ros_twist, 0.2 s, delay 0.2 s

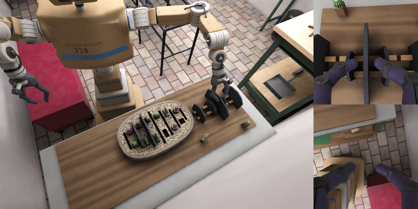R 367 -247 223, 24 0 -97, 0 -100 0, 31, tips 0 -24 146, 0 24 147. L 475 619 122, 53 18 -83, 28 -96 -4, 25, tips 0 22 146, 0 -20 146. Base. Camera 820 168 872, -44 12 -89, 22 98 3

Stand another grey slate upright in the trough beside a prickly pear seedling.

right_twist: {linear: {x: 0.000, y: 0.000, z: 0.000}, angular: {x: 0.00, y: 0.00, z: 0.00}}
right_gripper: {position: 0.031}
right_thumb: {thumb_x: 0.000, thumb_y: 0.000, thumb_z: 0.000}
right_index: {index_x: 0.000, index_y: 0.000, index_z: 0.000}
left_twist: {linear: {x: 0.000, y: 0.000, z: 0.000}, angular: {x: 0.00, y: 0.00, z: 0.00}}
left_gripper: {position: 0.019}
left_thumb: {thumb_x: 0.000, thumb_y: -0.007, thumb_z: 0.000}
left_index: {index_x: 0.000, index_y: 0.009, index_z: 0.000}
cmd_vel: {linear: {x: 0.000, y: 0.000}, angular: {z: 0.00}}
